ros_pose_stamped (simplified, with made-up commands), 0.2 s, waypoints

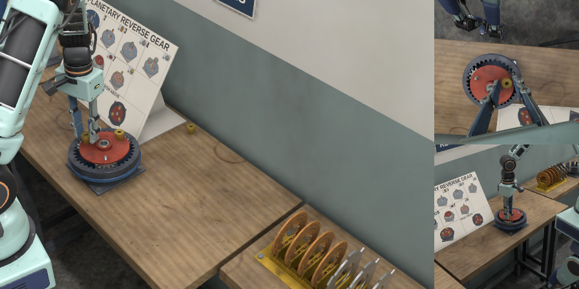R 328 277 110, 0 0 -100, -48 88 0, 34. Base. Camera -28 -714 934, 48 61 -64, 82 -57 7
pose: {position: {x: 0.3275, y: 0.2769, z: 0.1099}, orientation: {x: 0.248, y: -0.969, z: 0.001, w: 0.000}}
gripper: {position: 0.0339}
base: {forward: 0.0000, left: 0.0000, turn_left: 0.000}

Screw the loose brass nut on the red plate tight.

pose: {position: {x: 0.3275, y: 0.2768, z: 0.1098}, orientation: {x: 0.249, y: -0.969, z: 0.001, w: 0.000}}
gripper: {position: 0.0149}
